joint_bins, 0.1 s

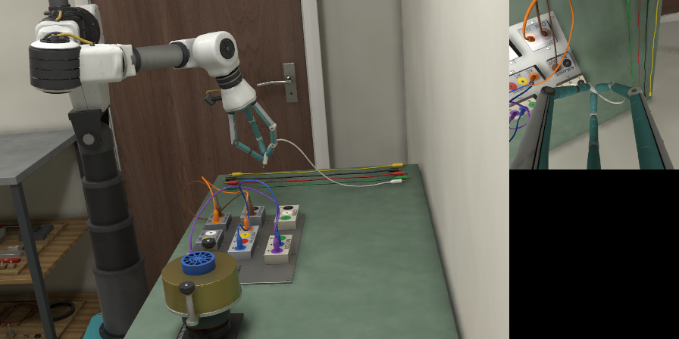R joints 85 82 -93 131 77 -65 20, 494 -326 166, 29 19 -94, 80 48 35, 10, tips 0 -15 200, 9 3 198, -8 4 198. Torso joints 457. Base. Camera 516 -1955 664, -3 95 -31, 99 0 -11

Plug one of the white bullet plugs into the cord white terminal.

120 132 123 118 134 154 106 0 128 128 128 128 128 128 128 128 128 128 128 128 128
